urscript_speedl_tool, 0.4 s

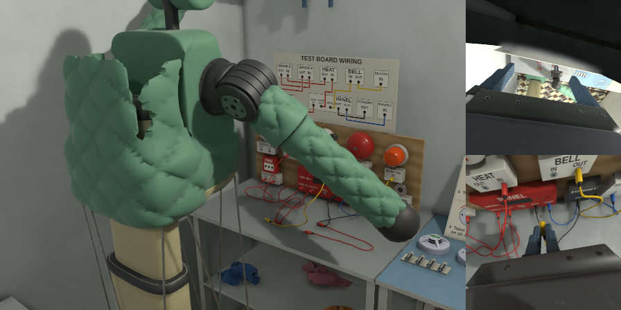R 337 730 1744, 33 82 47, 82 0 -58, 11. L 332 109 2016, 0 100 0, 76 0 -65, 110. Camera 921, -2 34 94, 100 6 0

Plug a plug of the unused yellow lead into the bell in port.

speedl(in_tool([0.118, 0.079, 0.098, -0.10, -0.01, 0.15]), a=5) # right
rq_move(255) # right
speedl(in_tool([0.001, 0.001, 0.000, 0.00, 0.00, 0.00]), a=5) # left
rq_move(0) # left
